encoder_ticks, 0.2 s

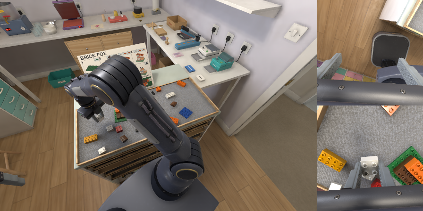R joints -42 50 -30 82 4 59 -5, 513 -38 87, 0 0 -100, 37 -93 0, 30. L joints -1 -6 0 109 -20 78 5, 328 291 234, 0 0 -100, 0 -100 0, 110. Torso joints 534. Base. Head -40 52. Camera 29 -47 660, 47 -40 -79, -65 -76 0
1575,2612,1701,2983,2097,2722,1992,30,2038,1975,2046,3288,1815,2941,2104,110,534,0,0,2048,1588,2642

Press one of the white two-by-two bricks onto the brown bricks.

1563,2572,1626,3052,2131,2699,2137,0,2038,1975,2046,3289,1815,2940,2105,110,534,0,0,2048,1589,2642
